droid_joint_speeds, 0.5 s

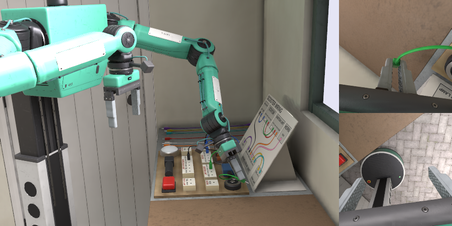R joints 77 57 -73 127 -92 99 -112, 456 -245 375, 0 0 -100, 1 -100 0, 110. L joints 73 26 -115 84 33 -33 -50, 683 85 85, 54 -27 -80, -40 75 -52, 11. Torso joints 876. Base. Camera 1026 -1109 671, -43 86 -27, 90 43 -5

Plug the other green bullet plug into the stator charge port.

[0.00, 0.00, 0.00, 0.00, -0.01, 0.00, 0.00, 0.00, -0.04, 0.14, 0.38, 0.12, 0.62, -0.42, 0.77, 1.00, 0.002, 0.000, 0.000, 0.000]
